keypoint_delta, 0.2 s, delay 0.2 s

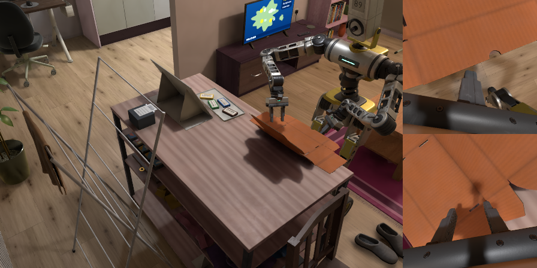R 397 1117 1492, 4 89 -45, -98 -6 -20, 50. L 657 1210 1482, -52 85 -7, -7 4 100, 0. Base. Camera 2058, -1 63 78, 100 1 0

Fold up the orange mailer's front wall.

R534527409505517601532525543 L500500500500500504501500495 B500500500
